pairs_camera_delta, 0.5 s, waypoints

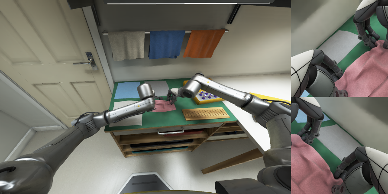R 190 33 733, -3 70 71, -27 -69 67, 18, tips 16 34 134, 25 68 135, 7 69 135, -11 68 131. L 44 39 727, 4 70 71, -20 71 -68, 21, tips 15 -31 134, 25 -67 135, 6 -69 135, -11 -68 132. Base. Head -4 45. Camera 563, 0 -70 -71

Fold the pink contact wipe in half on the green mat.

R: position x=+1 y=+5 z=-5 rotation rx=-0.1 ry=+0.0 rz=+0.0 grip=+18 thumb thumb_x=-2 thumb_y=-12 thumb_z=+0 index index_x=+0 index_y=+7 index_z=+0 middle middle_x=+0 middle_y=+6 middle_z=+0 ring ring_x=+0 ring_y=+7 ring_z=+0 | L: position x=+1 y=+5 z=-4 grip=+21 thumb thumb_x=-2 thumb_y=+13 thumb_z=+0 index index_x=+0 index_y=-10 index_z=+0 middle middle_x=+0 middle_y=-8 middle_z=+0 ring ring_x=+0 ring_y=-10 ring_z=+0 | base forward=+0 left=+0 turn_left=+0.0
